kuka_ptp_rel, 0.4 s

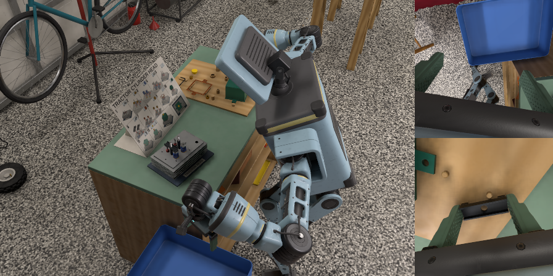R joints 110 123 -104 110 86 -71 -27, 180 -640 27, 1 0 -100, 25 -97 0, 64. L joints 96 87 -46 107 97 -115 65, 374 512 257, 0 0 -100, 70 -72 0, 110. Torso joints 425. Base. Camera 277 1221 1399, 6 -71 -70, -100 -5 -4

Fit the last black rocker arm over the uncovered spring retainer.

R: PTP_REL {A1 0.53, A2 1.88, A3 7.15, A4 2.16, A5 2.08, A6 -7.56, A7 0.02}
R: GRIP(53.4)
L: PTP_REL {A1 -0.39, A2 0.08, A3 -0.31, A4 0.04, A5 -0.11, A6 0.44, A7 -0.08}
SET_torso({t1 2.0})
